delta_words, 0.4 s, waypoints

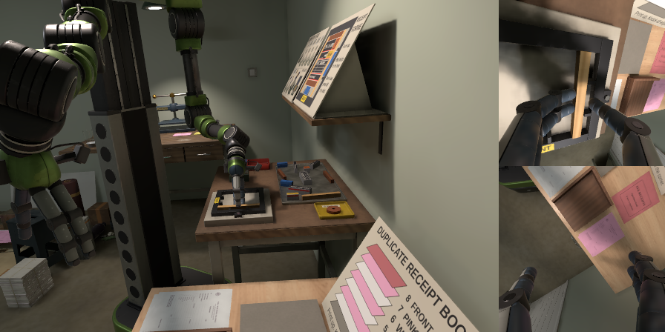R -312 220 425, 0 100 0, 86 0 -50, 126, tips 0 -75 146, 12 74 147, -12 74 147. L -67 421 991, -1 94 -34, -1 -34 -94, 18, tips 0 18 145, 12 -17 147, -12 -17 147. Base. Camera 473, -2 29 96, 100 7 0

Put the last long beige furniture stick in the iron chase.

R right 0 L up 2 near 2 tipaway 1 close 1t500499500i500501500m500500500 B500500500
